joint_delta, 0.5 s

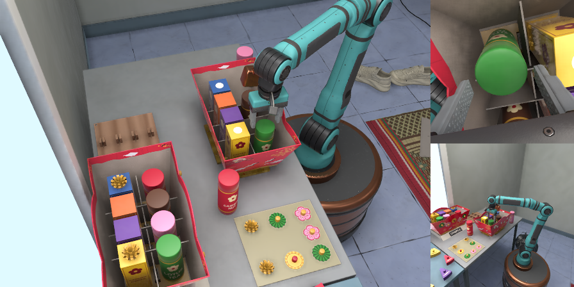R joints -10 -16 104 0 91 120, 484 77 180, 0 0 -100, 94 -34 0, 73. Base. Camera 1160 734 1188, -38 -51 -77, -81 59 1

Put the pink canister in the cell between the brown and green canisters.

R654452493497557387503 B500500500
